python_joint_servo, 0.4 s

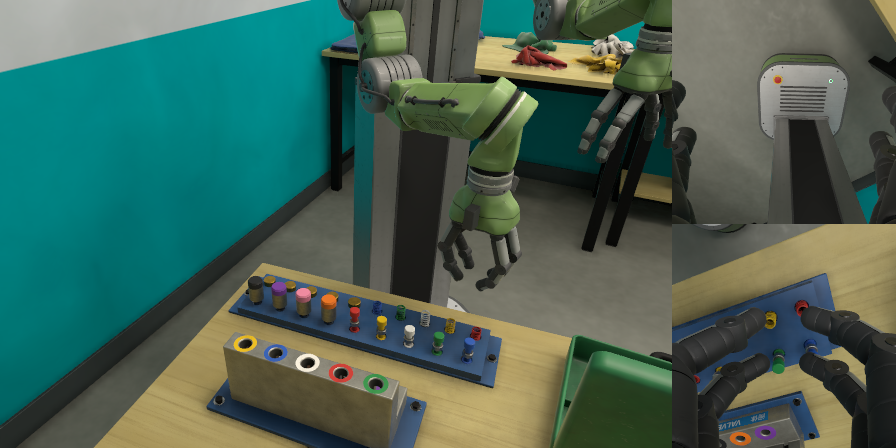R joints 1 -22 40 86 134 131 105, 408 -196 131, -1 2 -100, 89 46 1, 22, tips 18 -19 146, 18 19 146, -18 19 146, -18 -19 146. L joints -18 -48 91 72 115 154 -137, 375 103 283, 0 0 -100, 0 -100 0, 126, tips 18 74 147, 18 -74 147, -18 -74 147, -18 74 147. Torso joints 784. Base. Camera 904 -634 595, -79 33 -51, 39 92 -1
right.servo_j([0.013, -0.388, 0.706, 1.493, 2.333, 2.288, 1.826])
right.gripper.move(0.022)
right.move_thumb(0.018, -0.019, 0.146)
right.move_index(0.018, 0.019, 0.146)
right.move_middle(-0.018, 0.019, 0.146)
right.move_ring(-0.018, -0.019, 0.146)
left.servo_j([-0.310, -0.837, 1.591, 1.251, 2.011, 2.679, -2.391])
left.gripper.move(0.126)
left.move_thumb(0.018, 0.074, 0.147)
left.move_index(0.018, -0.074, 0.147)
left.move_middle(-0.018, -0.074, 0.147)
left.move_ring(-0.018, 0.074, 0.147)
torso.move(0.784)
base.move(0.000, 0.000, 0.000)

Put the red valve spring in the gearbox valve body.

right.servo_j([0.010, -0.269, 0.569, 1.439, 2.452, 2.187, 2.146])
right.gripper.move(0.023)
right.move_index(0.018, 0.020, 0.146)
left.servo_j([-0.311, -0.838, 1.591, 1.252, 2.010, 2.680, -2.391])
